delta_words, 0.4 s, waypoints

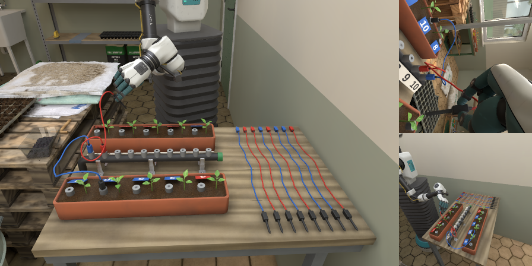R -261 372 805, -72 69 -4, -11 -18 -98, 0, tips 11 37 123, 20 57 125, 6 45 63, -10 44 56, -22 42 51. Base. Camera 586, 1 53 85, 100 -1 0

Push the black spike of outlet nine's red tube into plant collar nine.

R left 4 down 58 away 13 tipaway 3 ccw 6 tipleft 17t509512496i498487495m500501499r499500499l501499501 B500500500
